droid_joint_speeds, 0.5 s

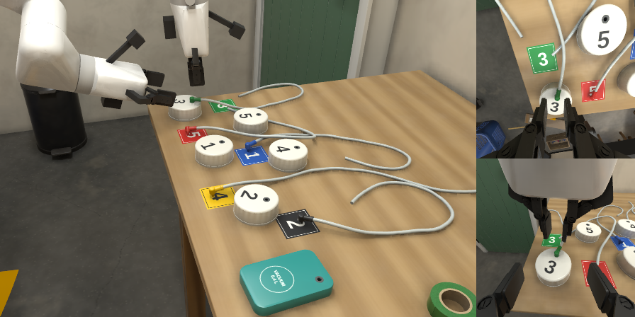R joints 99 49 -61 113 -90 19 150, 567 55 71, 94 -3 -34, -4 -100 0, 89. L joints 32 35 -8 80 5 62 8, 640 51 101, 5 -2 -100, -26 -97 0, 25. Camera 355 -819 503, 34 75 -57, 92 -40 2

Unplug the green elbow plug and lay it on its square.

[0.00, 0.02, 0.02, -0.02, 0.03, 0.03, -0.01, 0.00, -0.05, 0.06, 0.08, -0.12, -0.04, 0.14, -0.33, 0.72]
